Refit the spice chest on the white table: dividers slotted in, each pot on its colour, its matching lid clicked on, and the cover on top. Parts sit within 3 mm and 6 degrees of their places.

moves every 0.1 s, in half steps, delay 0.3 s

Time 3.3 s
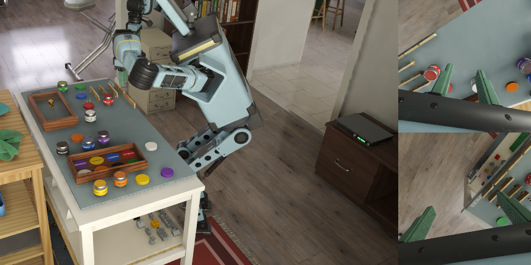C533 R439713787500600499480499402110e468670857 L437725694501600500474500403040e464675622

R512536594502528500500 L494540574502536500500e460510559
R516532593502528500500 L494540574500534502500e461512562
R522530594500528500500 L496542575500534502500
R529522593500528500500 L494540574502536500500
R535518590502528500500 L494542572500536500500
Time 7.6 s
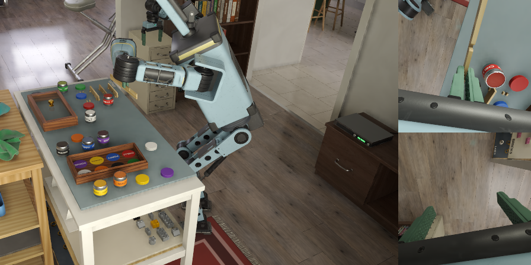C533 R456727841500600500429500430110e515698884 L434746721501600499426500433005e448685643

L507500391496468499500
L505498391496466499500
L505500389496466499500e570506424
L505500391496468499500e573506431
L505500391496468499500e573512439
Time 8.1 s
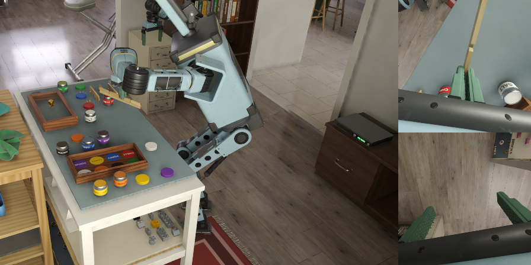C533 R456727841500600500429500430110e514698884 L436746691502600497450498413005e464686619

L507500391494468499500e574516443
L507500391494466499500e575516450
L505500391496466499500e574518457
L505500391496468499500e572518463
L505498391496468501500e567518470
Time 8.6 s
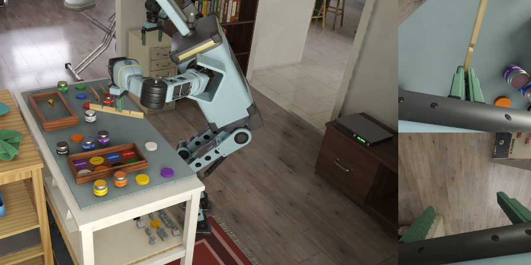C533 R456727841500600500429500430110e514698884 L438746661505600494479495402005e484689602

L505498391494466501500e564516476
L507500391494466501500e557516481
L507500391494468501500e552516486
L505500393494468501500e545512488
L504500395496468501500
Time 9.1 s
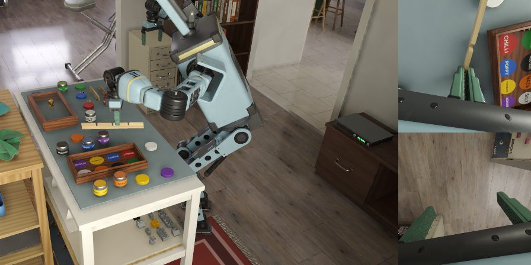C533 R456727841500600500429500430110e514698884 L439746631507599492511491401005e502694594

L505500403496472501500
L506502420496476501500
L504502440496482501500
L501508464496488501500
L500512482
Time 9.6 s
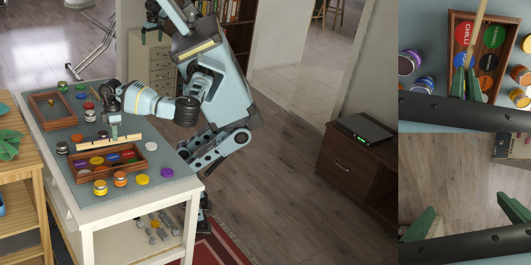C533 R456727841500600500429500430110e514698884 L441746603509599490539488409005e512697592

L500508492
L500502498
hold
hold
L498512500
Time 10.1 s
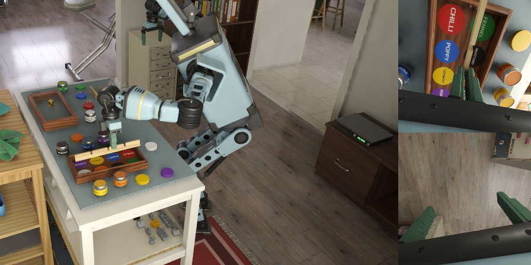C533 R456727841500600500429500430110e514698884 L441748596509599489546486412005e513698592

L494522499500498502500
L494524499
L498520500
L498514500498500502500
L496508497497500504500
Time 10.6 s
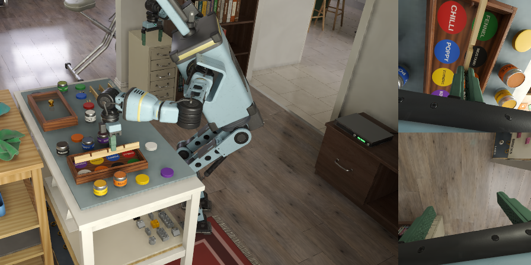C533 R456727841500600500429500430110e514698884 L441752595508599489546486413005e513698592

L498508500497500506500
L500508500
L502508502
L500508502
L497506504
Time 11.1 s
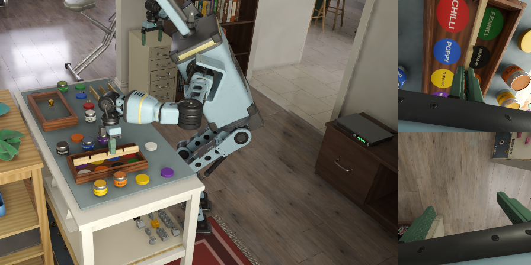C533 R456727841500600500429500430110e514698884 L440755595506599487547486413005e514699592

L497502504
L499502504
L499502504502500500500
L499502504504500503500
L500502502507500504500
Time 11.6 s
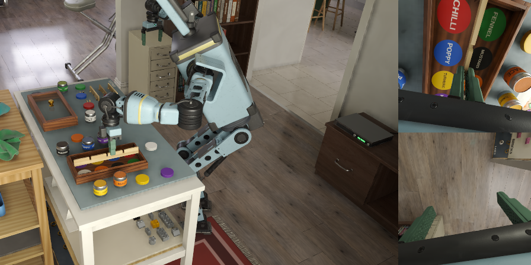C533 R456727841500600500429500430110e514698884 L440756596506599486547485413005e513699592

L500502500507500504500
L500502500507500504500
hold
hold
hold
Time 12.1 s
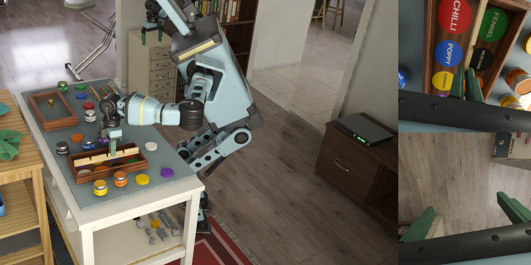C533 R456727841500600500429500430110e514698884 L440756596503600491547490412005e515699592

L498504500504500503500
L500506500509500506500
L500508498511500506500
L500508498511498506500
L500510500
L500514500504500501500
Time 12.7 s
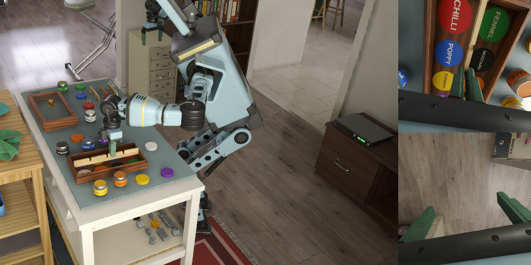C533 R456727841500600500429500430110e514698884 L440757596501600496547496412005e517700591

L500514500
L500512500500500500517
hold
L500502500
hold
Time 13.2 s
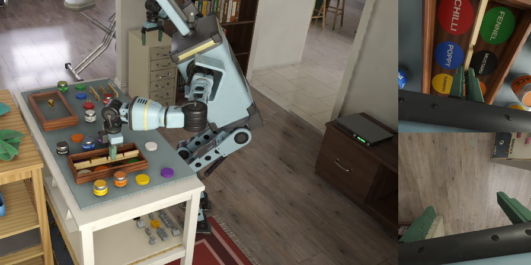C533 R456727841500600500429500430110e514698884 L440761595499600500547501412005e518700591

hold
hold
L500482500
L499464504500502500518
L497454526500506502500
L492456549500514500500
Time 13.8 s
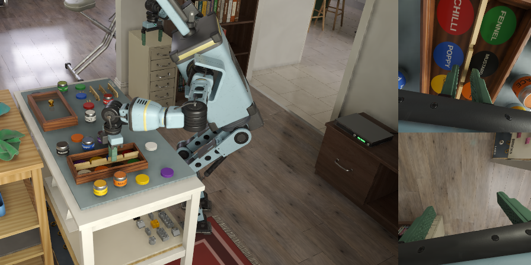C533 R456727841500600500429500430110e514698884 L440761595499600500547500412022e518700591

L487472577500522500500
L483492599500528500500
L483500607498530498500e452486505
Re502498500 L483500607500530498500e447480510
L481500606500532500500e444482514
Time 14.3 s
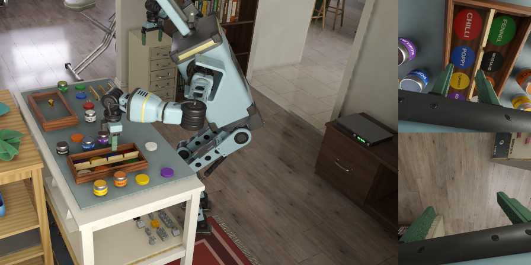C533 R456727841500600500429500430110e514698884 L438751608498600500536501407040e513699592

L483500607500532500500e437482518
L483500607500530500500
L481498606500530500500
L484500605500530498500
L484500605502530498500
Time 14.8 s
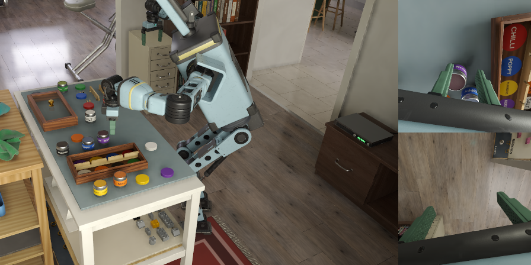C533 R456727841500600500429500430110e514698884 L433751637499600499507500400040e496694596

L483502607502530500500e424480546
L481500606500530500500
L482498604500530500500
L483500607502530500500
L483500607502532500500e431490570
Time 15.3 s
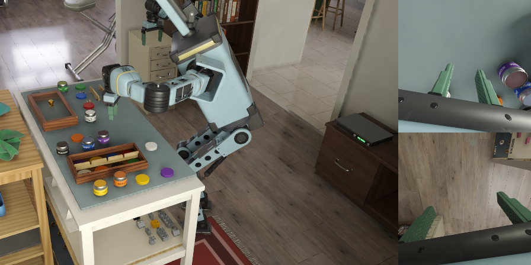C533 R456727841500600500429500430110e514698884 L429751666499600500478500402040e474689608

L484500605500532500500e434486579
L482498604500530500500e439492582
L481500606500530500500e445496585
L483500607500530500500e450500588
L483498607502530500500e455504593
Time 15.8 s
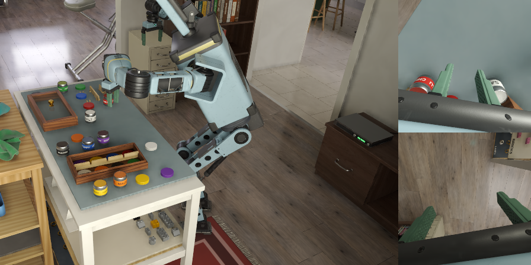C533 R456727841500600500429500430110e514698884 L424751695500600500451500413040e455686629

L483500607502530500500e463502595
L482502604500530500500
L483500599500530500500
L486500593502526500500
L489504577502522500500
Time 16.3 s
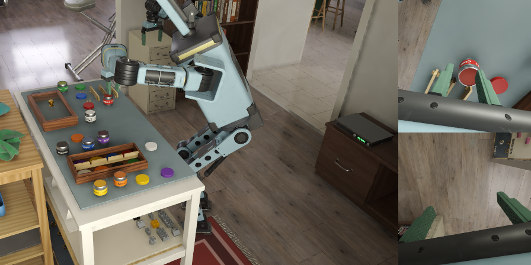C533 R456727841500600500429500430110e514698884 L419751725500600500428501430040e444687655

L491510557500516500500
L494514531500510500500e497506536
L495516513e499504514
L498510502e499504504
L500502500502500502500e500496498
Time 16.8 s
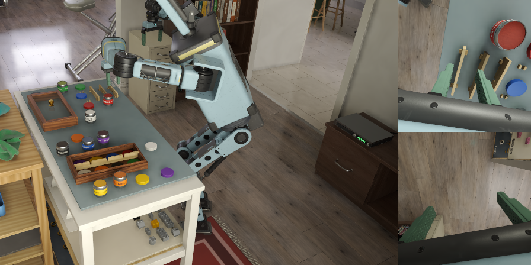C533 R456727841500600500429500430110e514699884 L415753745501600500415501447040e441690674

Le501496496
hold
L500500500500500500484
L502514500
L506526501
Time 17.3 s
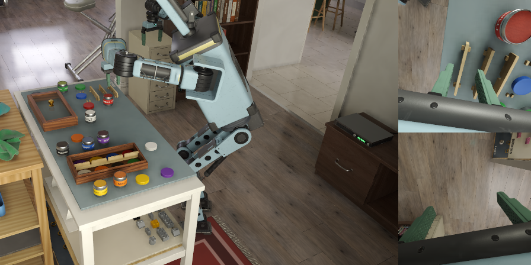C533 R456727841500600500429500430110e514698884 L415755746500600501415501448040e441690674

L506536501
L504540501
L502532500
L500520500
hold
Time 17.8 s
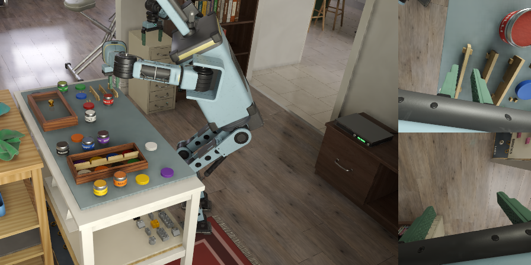C533 R456727841500600500429500430110e514698884 L416761746501600501415501448024e441694674

hold
L500500500500500500476
hold
hold
hold
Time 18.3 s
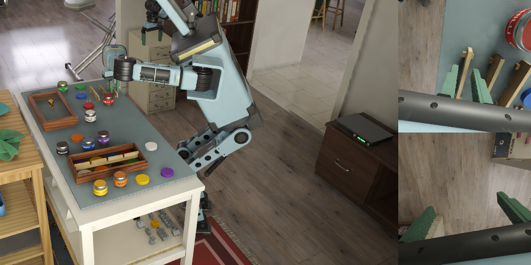C533 R456727841500600500429500430110e514698884 L416764746500600501415501448024e441696674

hold
hold
L500482500
L500460500
L500438500
L503430496e503456494
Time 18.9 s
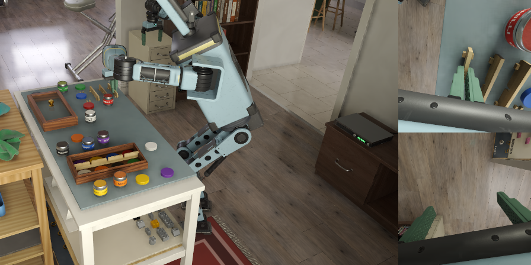C533 R456727841500600500429500430110e514698884 L416764746501600501415501448005e441695674

Re500500500 L507444477
L512468451
L517484424498502500500
L524500401498502498500
L525500393
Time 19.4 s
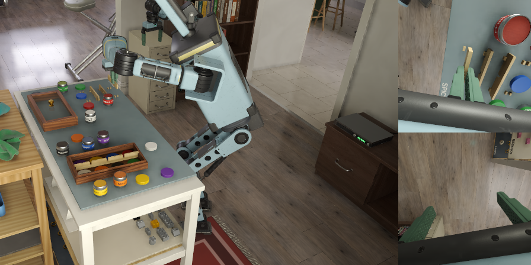C533 R456727841500600500429500430110e514698884 L417749743500600501415500448005e442686668

L525500393498500498500
L525500393
L525500393498502500500e546498403
L527500393498502500500e553496404
L527500393e558500412
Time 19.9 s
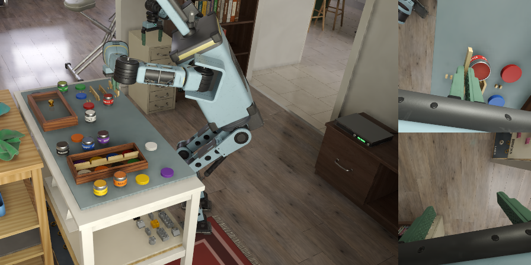C533 R456727841500600500429500430110e514698884 L424748716501600500414501448005e449687641

L525500393498502498500
L525500393
L525500393
L525500393498500500500e581510430
L525500393e583510439
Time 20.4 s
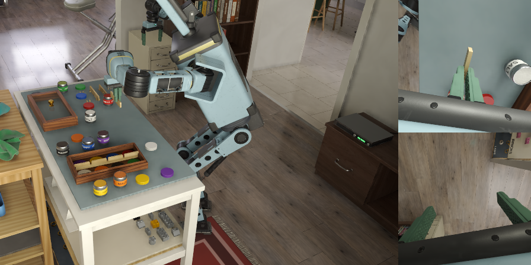C533 R456727841500600500429500430110e514698884 L431748687502600499414501450005e466688616

L525500395498502500500e586516444
L525500395e587520452
L525500393e587520460
L525500393498500498500e586520466
L525500393498502498500e583520473
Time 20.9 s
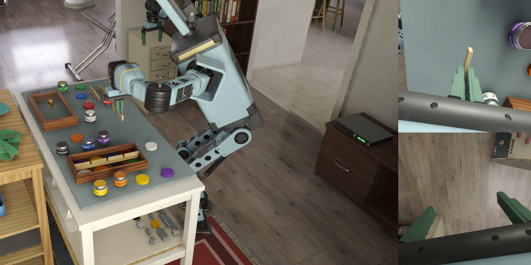C533 R456727841500600500429500430110e514698884 L438748658502600499413501451005e490692599

L525500393498502500500
L525500393
L527500393496500499500
L525500395
L524500399498502500500
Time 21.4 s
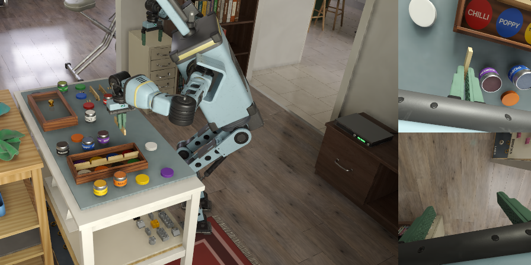C533 R456727841500600500429500430110e514698884 L445748628503600498412502452005e513698592

L522500407
L519502422
L514504440
L507508463
L503512482
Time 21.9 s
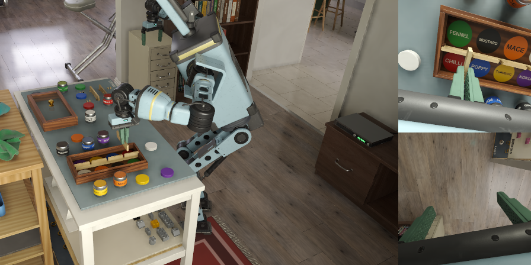C533 R456727841500600500429500430110e514698884 L452748601503600497412502452005e526701591

L501510494
hold
hold
L500498500
L500500500
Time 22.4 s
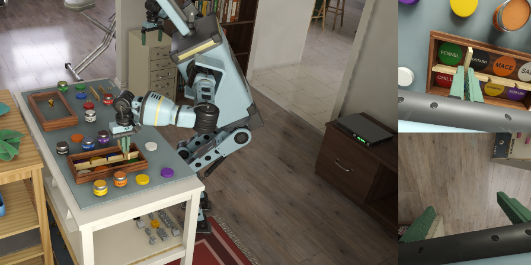C533 R456727841500600500429500430110e514698884 L453750594503600496412501453005e528701591

L499510504502500500500e502508500
L498520508506502503500
L498520508
L499516504504500503500
L500516502506500503500
L500514502507500504500
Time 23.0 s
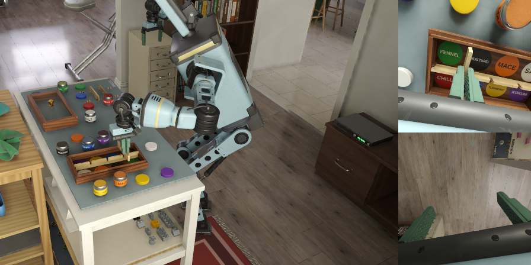C533 R456727841500600500429500430110e514699884 L453753595502600499412501453005e529703591

L500516500506500503500
L500518500
L500522500
L500522500
L500520500
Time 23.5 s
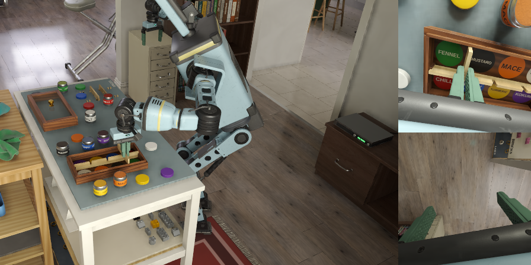C533 R456727841500600500429500430110e514699884 L453758596499600503412501453005e530703591

L500514500500500500515
L500508500
hold
hold
hold
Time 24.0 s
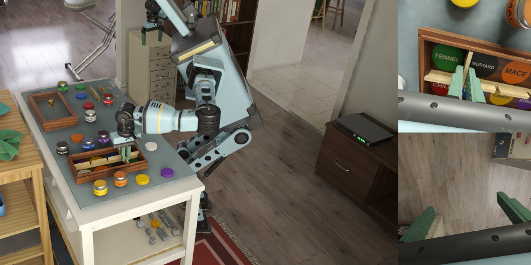C533 R456727841500600500429500430110e514699884 L453762596500600503412501453020e530703591

hold
L500482500
L499462504
L494450519
L486450540500500500520
L478468569
L470490592
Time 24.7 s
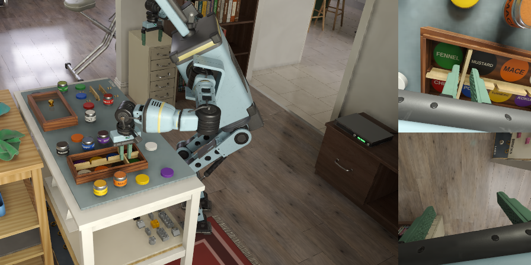C533 R456727841500600500429500430110e514699884 L453757596499600503412501453020e530702591

L466500601500498498500
L468502602e434484503
Re504496501 L468500602500498500500e429476507
L466500601
L465500603
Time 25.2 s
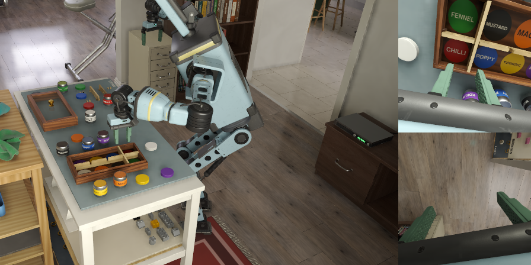C533 R456727841500600500429500430110e514698884 L446751618500600503412501452040e517700591

L467502604500500498500
L465500603
L465500603500498500500e408474541
L468500602e409476547
L468498602500498500500e412482552
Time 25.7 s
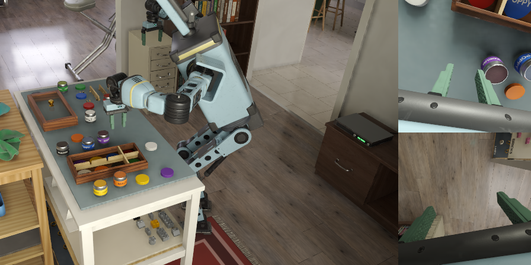C533 R456727841500600500429500430110e514698884 L436752646500600502412501452040e493694597

L468500602e412484562
L465502603500500500500
L465500603
L465498603500498500500
L468500602
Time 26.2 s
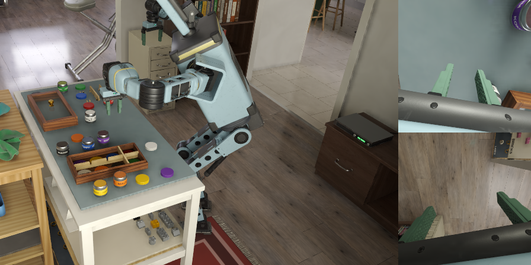C533 R456727841500600500429500430110e514698884 L427752674501600502413501450040e469689613

L468500602e440492586
L468500602500500500500e445492591
L466500601e451498596
L466502601500498500500e458500598
L468500602
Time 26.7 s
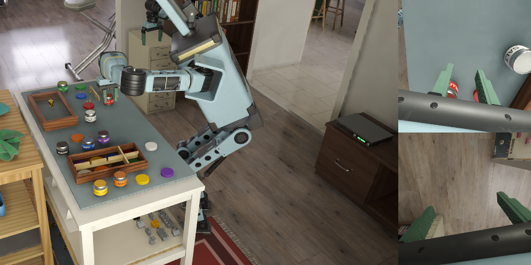C533 R456727841500600500429500430110e514698884 L418752702501600501414501450040e451687636

L469500598
L470500590
L476506573
L483512556500500500500
L490514533
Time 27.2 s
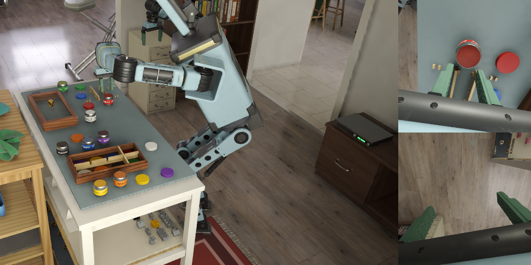C533 R456727841500600500429500430110e514698884 L409752730501600500414501449040e442689663

L495514513500498502500
L498510502
L500504500500500500500
hold
hold
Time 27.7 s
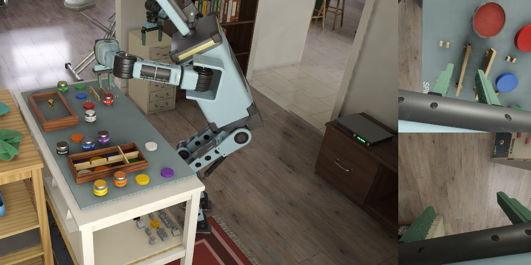C533 R456727841500600500429500430110e514698884 L406755740501600500415501448040e441692672

L500512500500500500484e500500502
L498526500e500506502
L498534500
L500536500
L500530498500498502500
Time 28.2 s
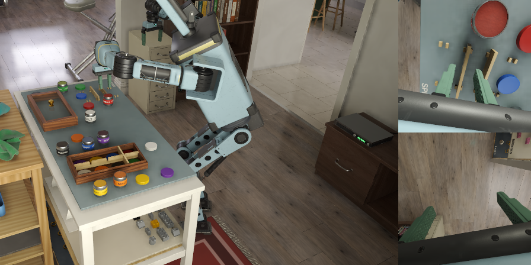C533 R456727841500600500429500430110e514699884 L406758740501600500414501448024e441692673

L500520498
hold
L500502500
L500500500500500500476
hold
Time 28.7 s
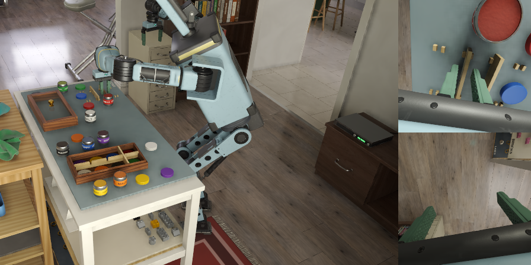C533 R456727841500600500429500430110e514698884 L406765740500600500415500447024e441696672

hold
hold
hold
hold
L500480500
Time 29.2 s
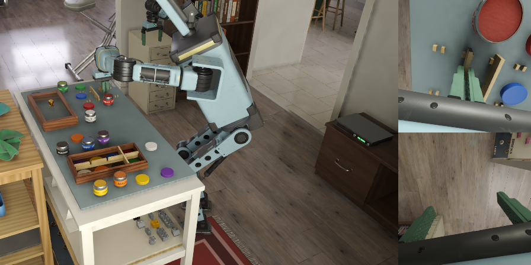C533 R456727841500600500429500430110e514698884 L406765740500600500415500447005e441696672

L500460500
L500440500
L503432496e505458493
L506444479500502500500
L511466453
L515488421
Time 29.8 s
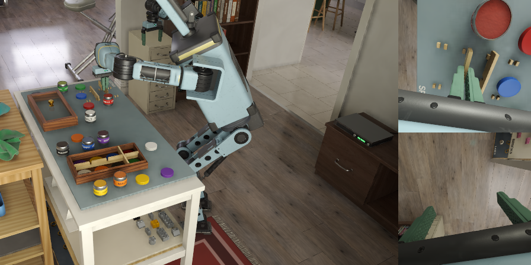C533 R456727841500600500429500430110e514698884 L406755740500600500415500447005e441690671

L519496402
L521500392498502498500e526494401
L523500392e533490403
L523500394e539496404
L523500392e542502410
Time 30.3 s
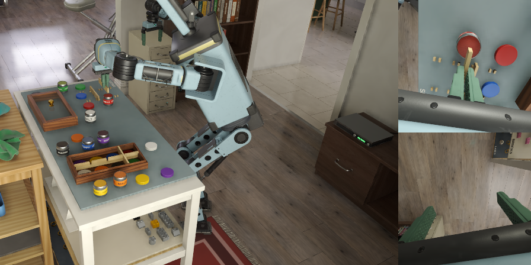C533 R456727841500600500429500430110e514698884 L410748721500600500414500448005e445686650

L521498392e550500412
L523500392498502498500
L523502392
L521500392
L523500392498502500500e566508432
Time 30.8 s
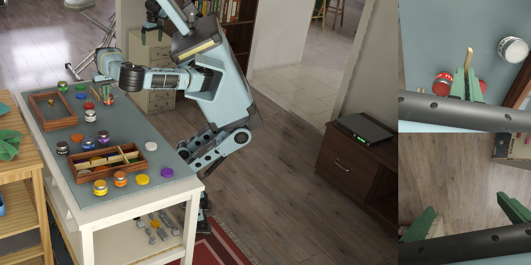C533 R456727841500600500429500430110e514698884 L416748692501600500414501449005e458686625

L523500392e569504438
L523500394e570508444
L521500394498500500500e571514449
L521500392e570514457
L523500392498502500500e569514462
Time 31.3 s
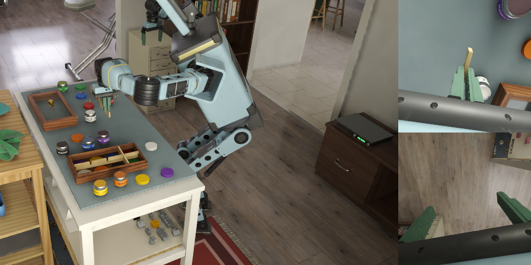C533 R456727841500600500429500430110e514698884 L422748662502600499413501450005e477689606

L523500392498502498500e568516466
L523500392e567514472
L523500392498500500500
L521500394
L521500392498502500500
